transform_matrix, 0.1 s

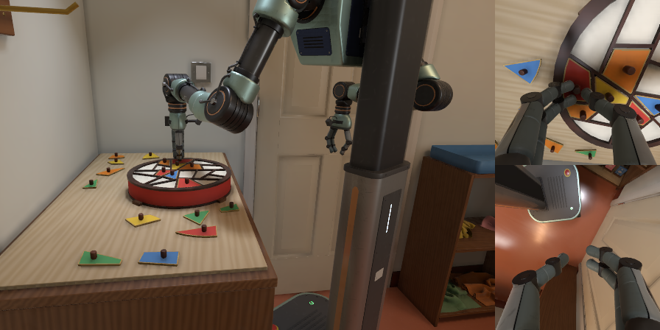R 181 -231 75, 0 0 -100, 100 -6 0, 25, tips 0 -22 146, 12 21 146, -12 21 146. L 412 360 87, 0 0 -100, -90 43 0, 8, tips 0 14 145, 12 -13 147, -12 -9 145. Base. Camera -556 875 382, 73 -62 -29, -64 -77 3
right matrix: 0.056 0.998 0.003 0.181 0.998 -0.056 0.000 -0.231 0.000 0.003 -1.000 0.075; gripper: 0.025; thumb: 0.000 -0.022 0.146; index: 0.012 0.021 0.146; middle: -0.012 0.021 0.146
left matrix: -0.431 -0.902 -0.001 0.412 -0.902 0.431 -0.003 0.360 0.004 0.000 -1.000 0.087; gripper: 0.008; thumb: 0.000 0.014 0.145; index: 0.012 -0.013 0.147; middle: -0.012 -0.009 0.145
base: 0.000 0.000 0.000

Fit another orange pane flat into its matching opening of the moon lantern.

right matrix: 0.056 0.998 0.002 0.181 0.998 -0.056 0.000 -0.231 0.000 0.002 -1.000 0.075; index: 0.012 0.021 0.147; middle: -0.012 0.021 0.147
left matrix: -0.429 -0.903 0.000 0.412 -0.903 0.429 -0.002 0.371 0.002 -0.001 -1.000 0.106; gripper: 0.023; thumb: 0.000 0.021 0.145; index: 0.012 -0.020 0.147; middle: -0.012 -0.019 0.146
